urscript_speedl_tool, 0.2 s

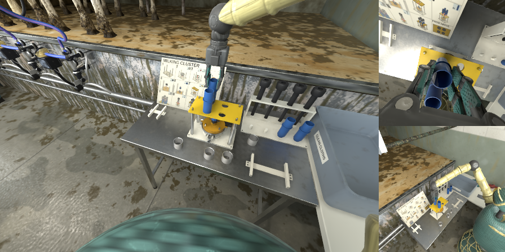R 109 328 596, 0 100 0, 94 0 -35, 37. Camera 623, 0 71 70, 100 0 0

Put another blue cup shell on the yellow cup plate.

speedl(in_tool([-0.001, -0.001, 0.043, -0.04, 0.00, 0.00]), a=5)
rq_move(192)
